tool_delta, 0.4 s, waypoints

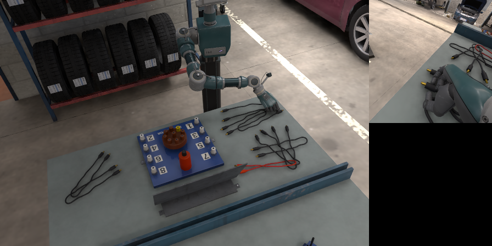R 417 1305 1480, 31 94 18, 50 0 -86, 10, tips 18 30 107, 17 67 108, 6 43 74, -10 40 66, -21 39 59. Base. Camera 1283, -6 68 73, 100 9 0

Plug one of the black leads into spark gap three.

R499500502500500500496t500504500i500500499m500500500r500500500l500500501 B500500500
